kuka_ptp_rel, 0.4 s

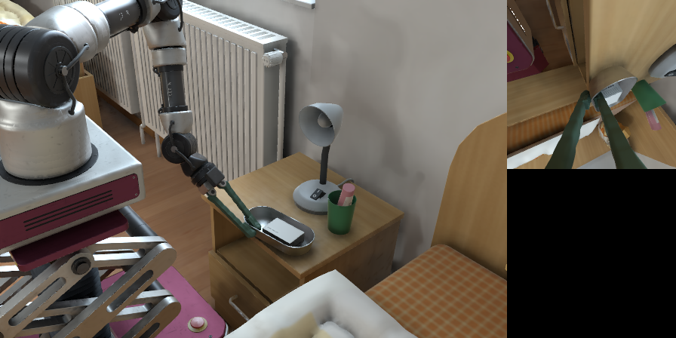R joints -33 82 -15 118 74 -36 49, 425 -81 465, 28 -70 -65, 96 18 23, 2. Torso joints 26. Camera -161 -834 1232, 52 67 -53, 79 -62 0

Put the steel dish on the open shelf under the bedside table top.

PTP_REL {A1 -0.09, A2 -0.92, A3 -0.08, A4 1.08, A5 -0.40, A6 -0.08, A7 0.31}
GRIP(0.0)
